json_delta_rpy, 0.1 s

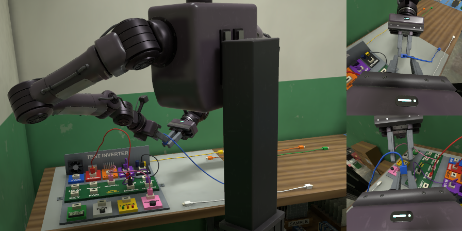R 339 -145 1014, 1 91 -42, 100 -1 0, 17. L 337 -106 1046, 0 -80 -60, -100 0 0, 34. Base. Camera -612 840 1442, 66 -71 -23, -74 -67 -5

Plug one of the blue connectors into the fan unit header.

{"right": {"grip": 0.00}, "left": {"position": {"x": -0.3, "y": -2.7, "z": -2.2}}}
